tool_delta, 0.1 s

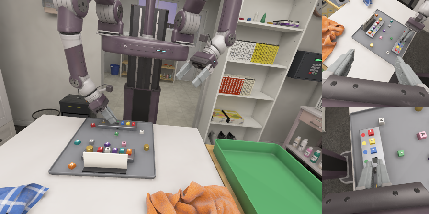R -175 390 701, 61 79 4, 7 0 -100, 13. L 121 147 647, -59 73 -34, -49 1 87, 94. Base. Camera 433, 5 39 92, 99 -13 0

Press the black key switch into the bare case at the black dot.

R499500501500499500488 L501499500 B500500500
